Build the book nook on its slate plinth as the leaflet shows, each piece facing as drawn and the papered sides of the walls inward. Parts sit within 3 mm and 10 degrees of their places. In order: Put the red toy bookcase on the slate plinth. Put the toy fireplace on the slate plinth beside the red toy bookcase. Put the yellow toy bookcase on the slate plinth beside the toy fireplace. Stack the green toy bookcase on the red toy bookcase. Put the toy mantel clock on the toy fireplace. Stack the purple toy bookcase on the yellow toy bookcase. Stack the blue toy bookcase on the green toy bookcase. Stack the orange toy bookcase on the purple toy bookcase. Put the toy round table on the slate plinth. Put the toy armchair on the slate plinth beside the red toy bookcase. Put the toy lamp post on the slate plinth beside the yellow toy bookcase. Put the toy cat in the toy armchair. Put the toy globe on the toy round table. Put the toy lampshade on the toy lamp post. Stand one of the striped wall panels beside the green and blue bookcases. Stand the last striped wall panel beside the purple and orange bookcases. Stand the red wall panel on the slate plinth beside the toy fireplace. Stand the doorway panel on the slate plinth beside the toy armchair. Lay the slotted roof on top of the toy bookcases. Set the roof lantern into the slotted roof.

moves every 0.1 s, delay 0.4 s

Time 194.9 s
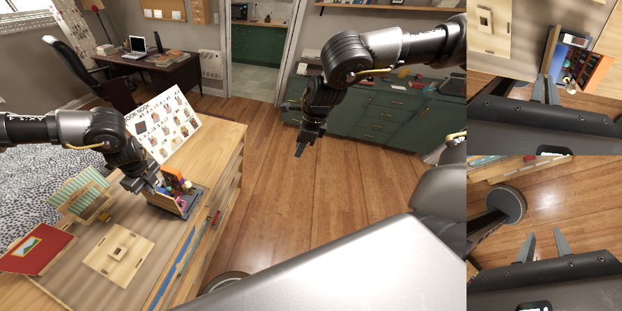C548 R554605343500600500538500592037e609516322 L424636323500600500537500593005e381538290 E482548

L500501499
hold
hold
hold
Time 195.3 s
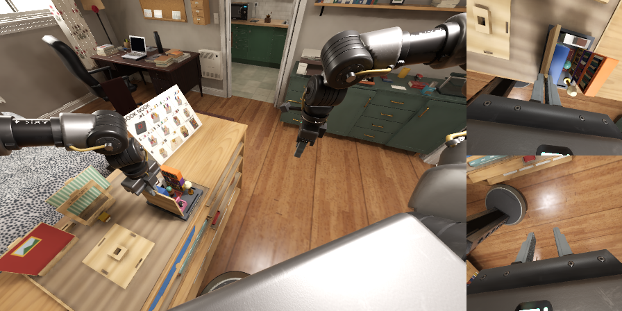C548 R554605343500600500538500592037e608516322 L423638323500600500538500593005e381539291 E482548

L500501500500500500515
L500500500
hold
L500499499
L500496499
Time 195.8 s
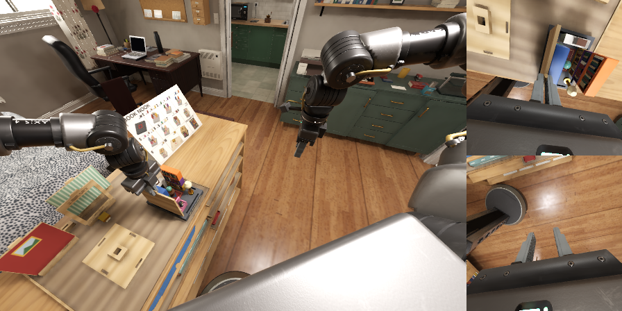C548 R554605343500600500538500592037e608516322 L423638323500600500537500593005e381539291 E482548

L499491500
L496484501500502500500
L491478501500505500500e497481493
L478476503500512500500
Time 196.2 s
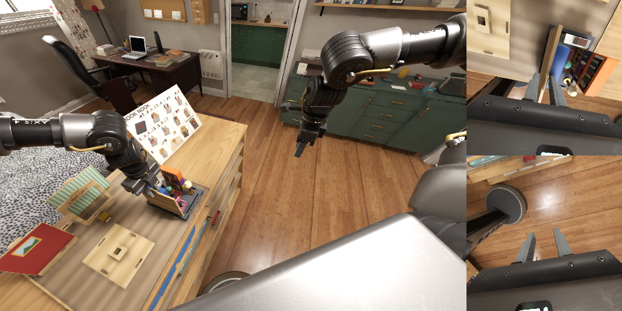C548 R554605343500600500538500592037e608516322 L423638323500600500537500593020e381539290 E482548

L464480504500519500504
L448488506500526500500
L438494508500531500500
L431499509500535500500
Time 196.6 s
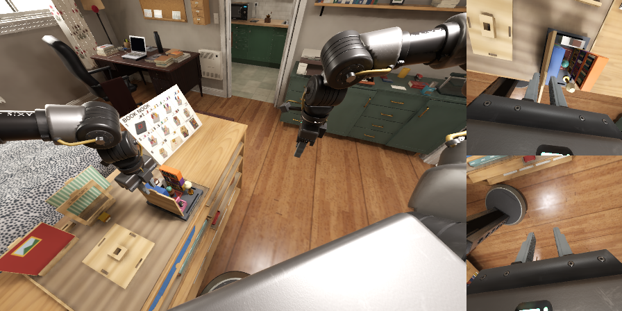C548 R554605343500600500538500592037e608516322 L421631323500600500542500591020e380534289 E482548

L431499509500536500504e479505481
L433499509500536501500e482510485
L432500509500536501500e485514489
L431500509500537501500e491512494
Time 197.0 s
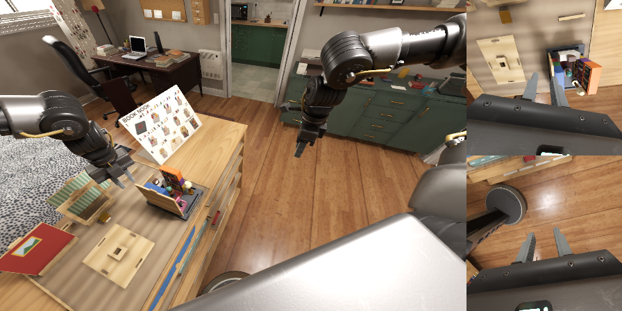C548 R554605343500600500538500592037e608516322 L400626327500600500573500569024e372529281 E482548

L432500508500536500500e496513500
L433500509500536501500e502513506
L437502508500533501500e508516513
L449504507500528501500e512517517
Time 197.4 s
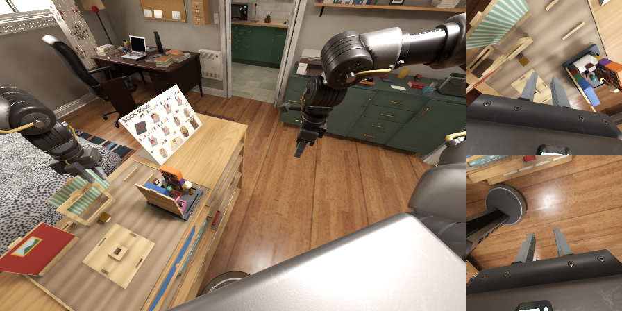C548 R554605343500600500538500592037e608516322 L372626331500600500597500526028e364533274 E482548

L461505506501522500500e513522518
L478506505501513501500e510518513
L489506502500506501500e506510508
L497503501e504503504
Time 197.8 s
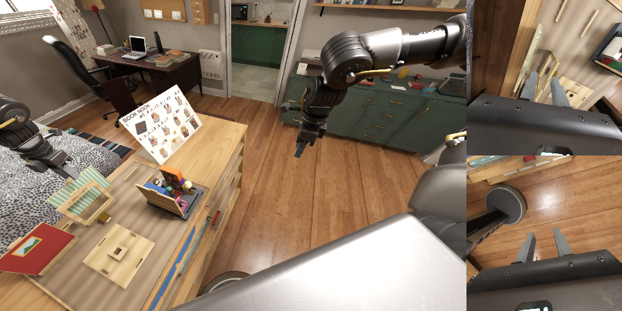C548 R554605343500600500538500592037e609516322 L346627334500600500598499479028e365538277 E482548

hold
hold
L500500500
hold
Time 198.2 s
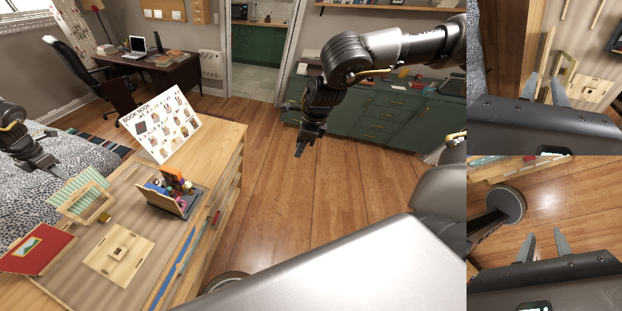C548 R554605343500600500538500592037e608516322 L337629335500600500593500463028e369545282 E482548

hold
L499503500
L499506500500501500500
L499511501
L499516501e503516505
L500519501e502517504
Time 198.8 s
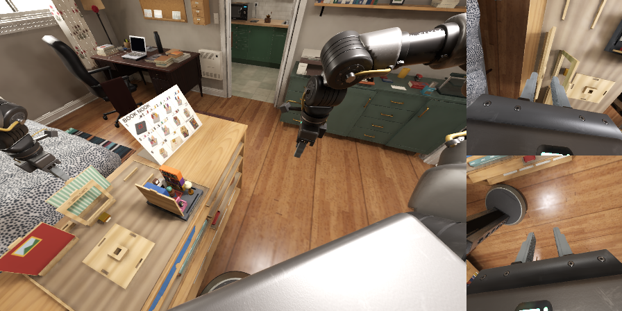C548 R554605343500600500538500592037e608516322 L337629335500600500593500463028e369545282 E482548

L500518500e500515503
L500514500
L500509500
L500504500
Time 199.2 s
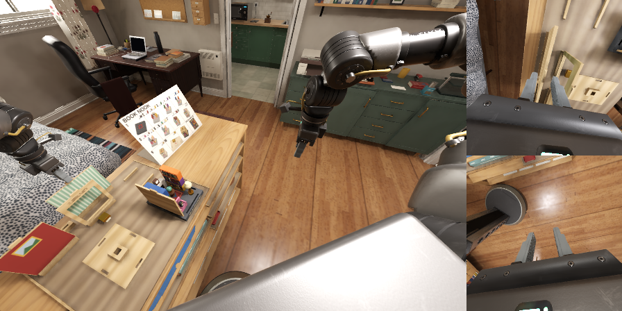C548 R554605343500600500538500592037e608516322 L337634336500600500592500462028e370549284 E482548

hold
hold
L500500500500500500472
hold
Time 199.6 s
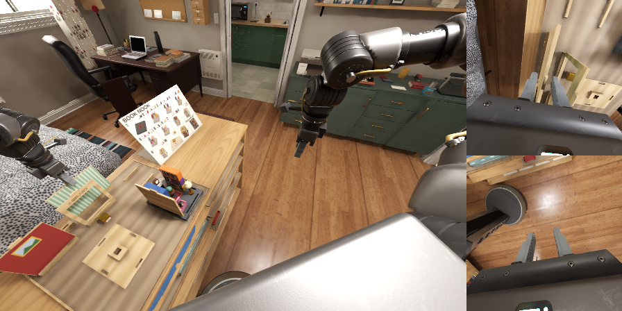C548 R554605343500600500538500592037e608516322 L337639336500600500592500462028e371554285 E482548

hold
hold
hold
hold
hold
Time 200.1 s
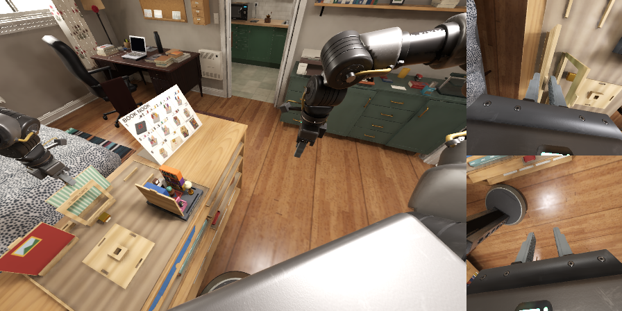C548 R554605343500600500538500592037e608516322 L337639336500600500592500462011e371554285 E482548

hold
L500497499
L500494499
L500487500
L502481501
L508473504501503500500
L516469508500507500500
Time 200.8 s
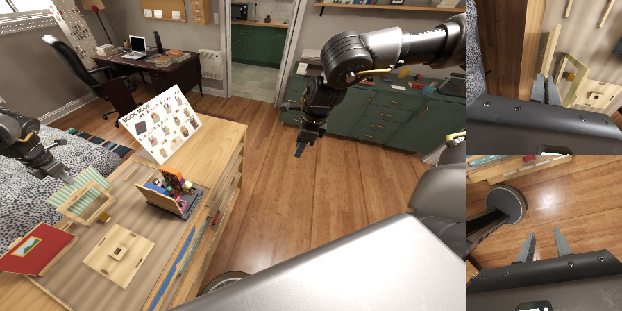C548 R554605343500600500538500592037e608516322 L337639336500600500592500462005e370553284 E482548

L527467516500514500500
L539468522500519500500
L549469528501524499500
L554472531501526499500
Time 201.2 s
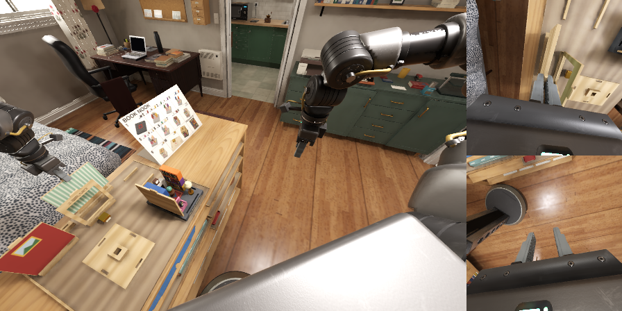C548 R554605343500600500538500592037e608516322 L338632336500600500592500461005e370548283 E482548

L555473532500528499500
L556473531500528500500
L557473528501528499500
L558474523501527499500
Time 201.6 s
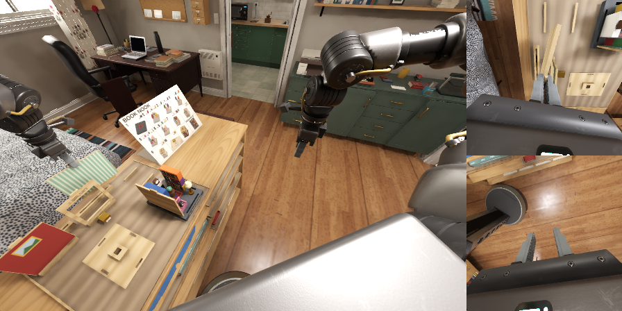C548 R554605343500600500538500592037e608516322 L352619344500600501580500439005e376538287 E482548

L560473515500527499500
L561474508500526500500
L563474501500526499500
L565474498500527499500
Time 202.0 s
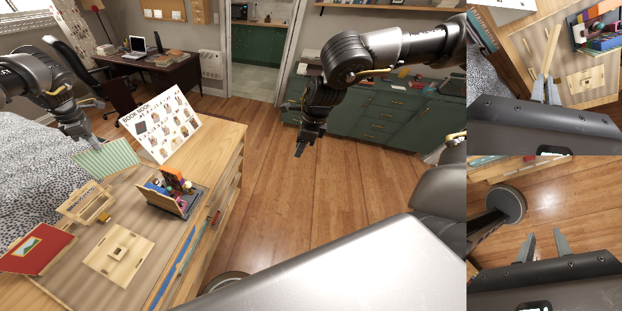C548 R554605343500600500538500592037e608516322 L378607358502600501546500411005e395528295 E482548

L566474497500527498500
L564475497500526499500
L559480498500524499500
L553489498500521499500e528493503
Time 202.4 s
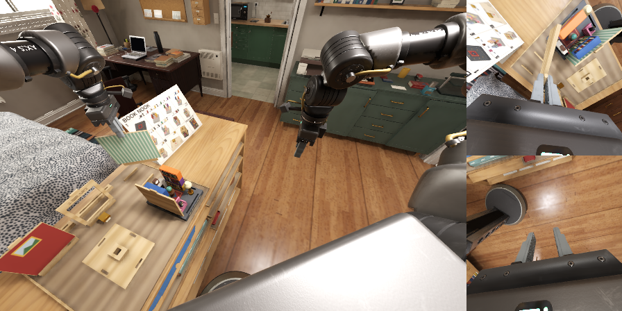C548 R554605343500600500538500592037e608516322 L399598361502600500515500401005e403520296 E482548

L539504498500516499500
L525520499500510499500
L511535500499505499500
L503544500
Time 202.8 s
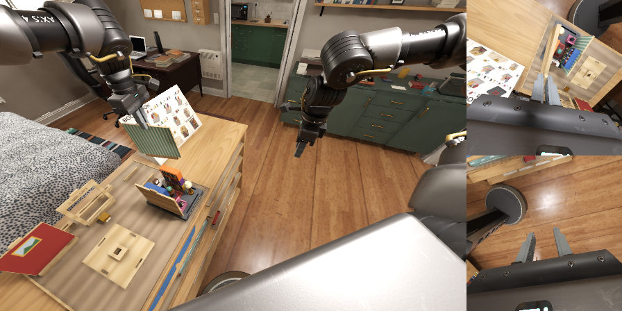C548 R554605343500600500538500592037e608516322 L425589360503600500478500402005e415511295 E482548

L499549500500500500500
L499550500
L500548499
L500546498
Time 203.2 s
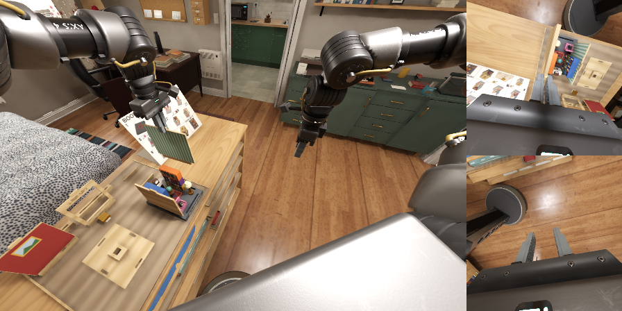C548 R554605343500600500538500592037e608516322 L437595359504600498462500407005e419514298 E482548

L499540496
L497532493
L496523491
L495514490
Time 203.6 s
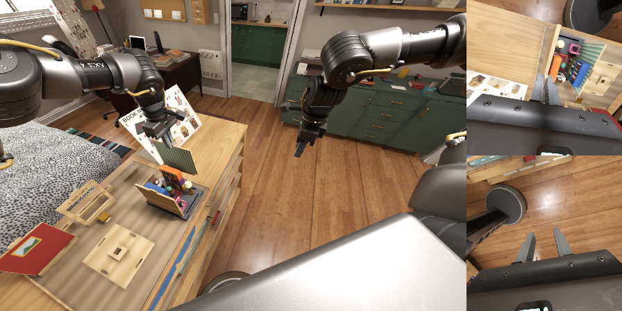C548 R554605343500600500538500592037e608516322 L437615359504600498462500407005e416526301 E482548

L497507492
L498503494
hold
L500500499
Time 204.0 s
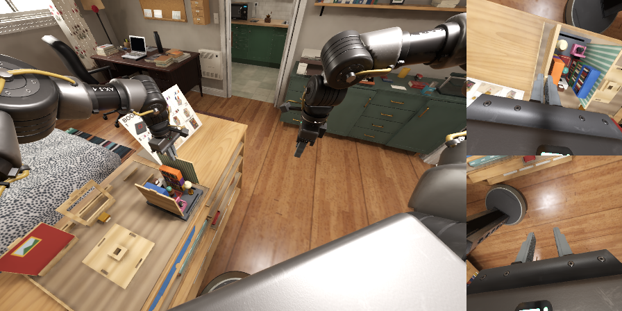C548 R554605343500600500538500592037e608516322 L436629357504600498463500407005e413534303 E482548

hold
hold
hold
hold
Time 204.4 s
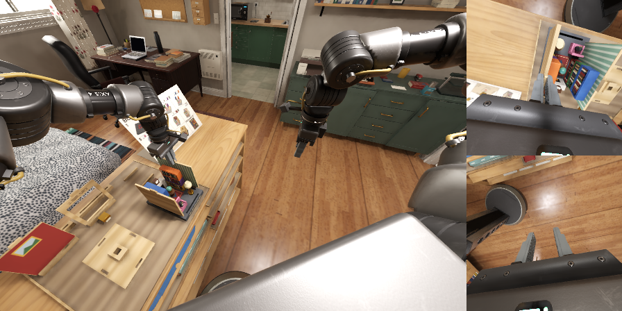C548 R554605343500600500538500592037e608516322 L435631355504600499462500407005e410535303 E482548

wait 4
L499500499
L499501498500501500500
L499502499
L499502499
L500503500
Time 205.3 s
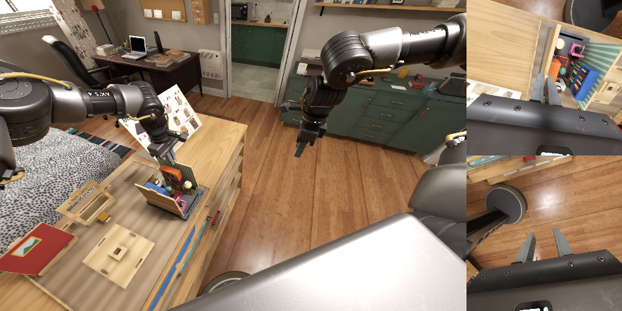C548 R554605343500600500538500592037e608516322 L435632354504600498462500407005e410535303 E482548

L500504500
L498504500
L497503501
L499502500501500502500
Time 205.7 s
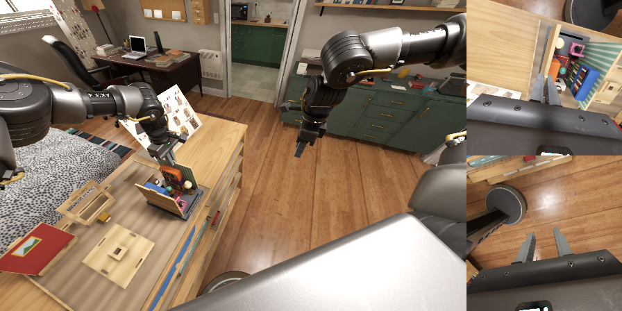C548 R554605343500600500538500592037e608516322 L435632354504600498462500408005e410535303 E482548

L502503498501500503500
L504504498502500503500
L504506498501500503500
L502507499
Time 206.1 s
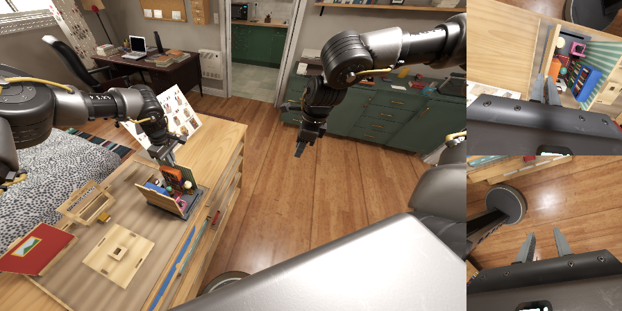C548 R554605343500600500538500592037e608516322 L435634354503600499462500408005e410536303 E482548

L500507500
L499505500
L500503499
L500501499
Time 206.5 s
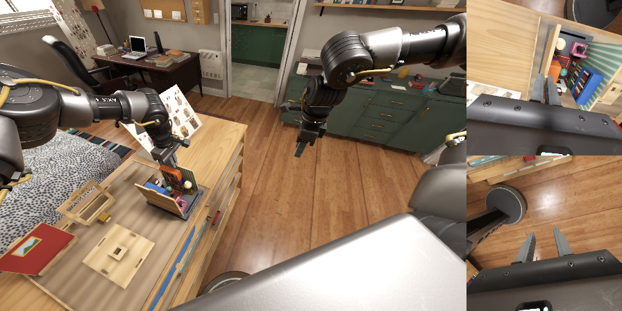C548 R554605343500600500538500592037e608516322 L436636354500600500462500408005e411537303 E482548

hold
L500501500
hold
hold
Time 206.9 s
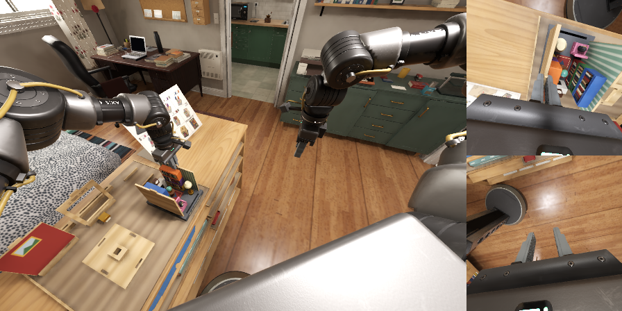C548 R554605343500600500538500592037e608516322 L436638354500600500461500408005e412538304 E482548

L500501500500500500515
L500500500
hold
L500499500
L500496499
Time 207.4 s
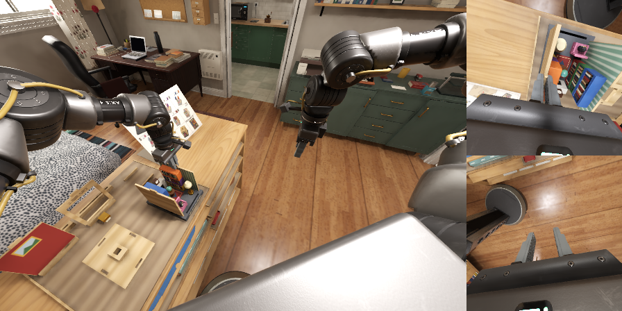C548 R554605343500600500538500592037e608516322 L436638354500600500462500408005e412538304 E482548

L499491499
L497483497500498500500
L493478495500496500500
L483477488500492500500
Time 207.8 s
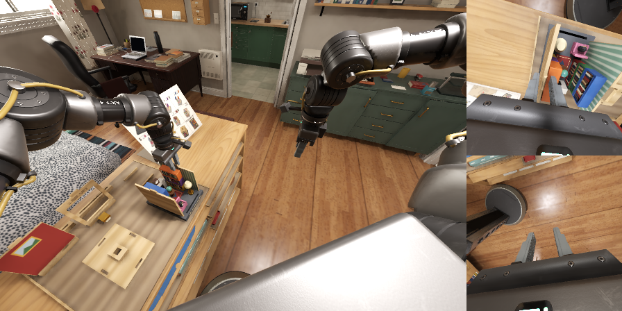C548 R554605343500600500538500592037e608516322 L436638354500600500462500408020e412538304 E482548

L472480479500488500503
L459487470500483500500
L450494464500479499504
L445499461500476499500
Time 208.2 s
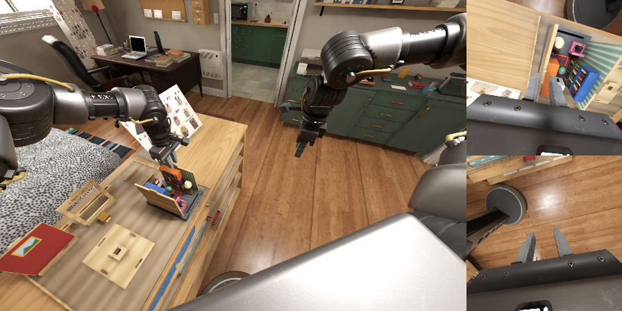C548 R554605343500600500538500592037e608516322 L435632353500600500464500407020e410534302 E482548

L445499460500476500500
L446499460499476500500
L446499460499476500503
L446500460499476500500e452507455
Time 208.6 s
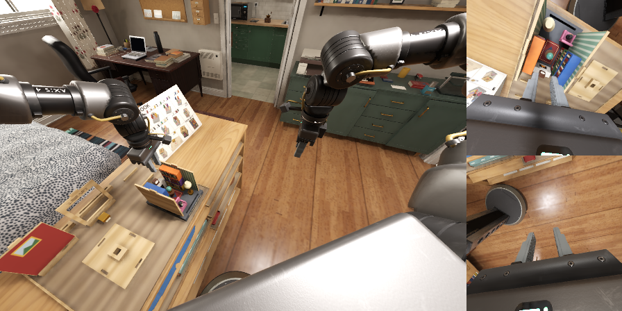C548 R554605343500600500538500592037e608516322 L420627342500600500485500401024e392528294 E482548

L445500460500475500500e455511453
L445500460500475500500
L444500460500476500500
L445500460499476500500
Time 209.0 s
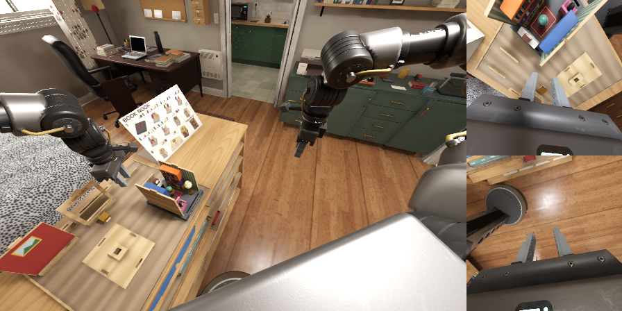C548 R554605343500600500538500592037e608516322 L398626327500600500519500402027e370528279 E482548

L446499460499476500500
L447499461500476500500
L446499461500476501500
L447501461499477501500
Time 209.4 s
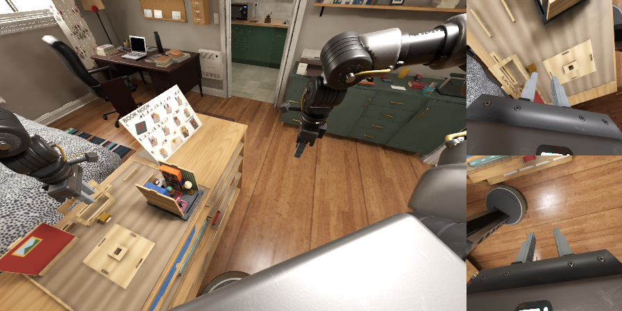C548 R554605343500600500538500592037e609516322 L376627311500600501551500414027e353532259 E482548

L450502463499478500500e490507460
L459504470500482500500
L470505478500486501500
L482506487500492501500
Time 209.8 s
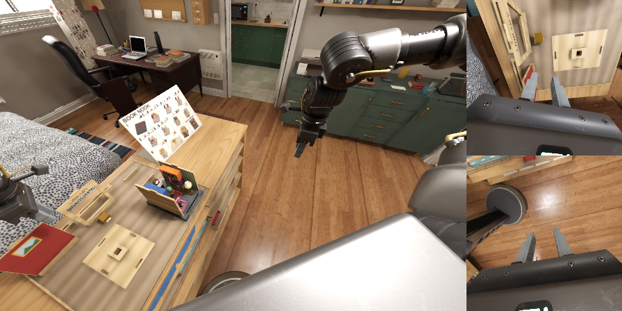C548 R554605343500600500538500592037e608516322 L350626293500600500580500440027e342537234 E482548

L492505494499496500500
L497503499
hold
hold
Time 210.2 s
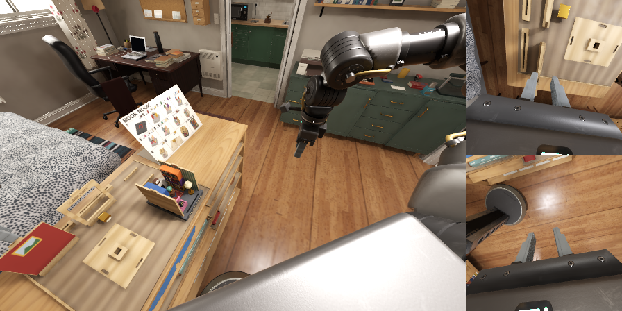C548 R554605343500600500538500592037e609516323 L336628283500600501591500459027e340539225 E482548

hold
L501500499
hold
L500501500
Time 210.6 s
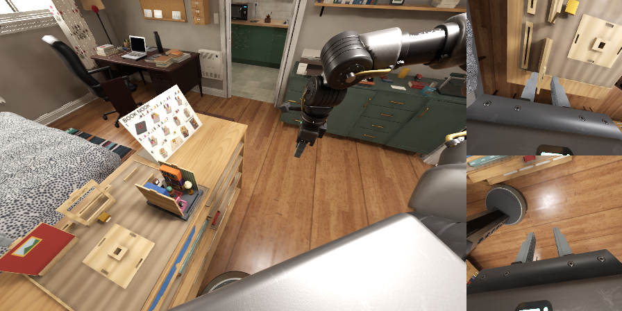C548 R554605343500600500538500592037e608516322 L333629281501600500593499462027e340540224 E482548

L499504501
L499508501
L499513500
L499517500
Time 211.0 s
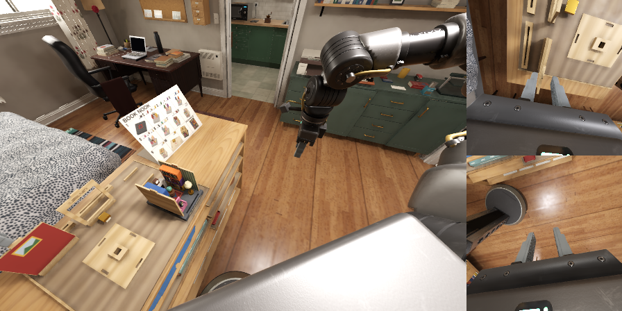C548 R554605343500600500538500592037e608516323 L334629281500600500592500462027e340540224 E482548

L499519500
L499516500501500501500e499511501
L500511500e499509499
L501506499e499507498
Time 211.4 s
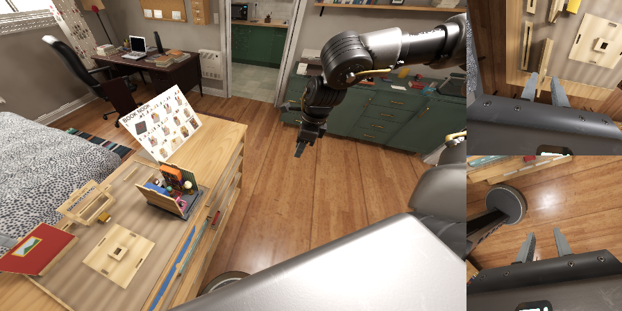C548 R554605343500600500538500592037e608516322 L333633281501600499592499462027e340542225 E482548

L500502500e500501500
hold
L500500500
L500500500500500500473
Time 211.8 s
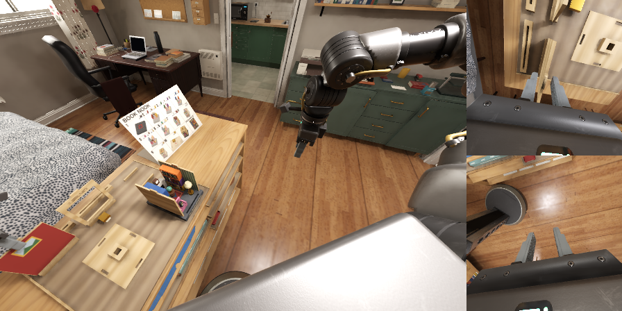C548 R554605343500600500538500592037e608516322 L333639281500600500592500462027e339546226 E482548

L500500500
hold
hold
hold
hold
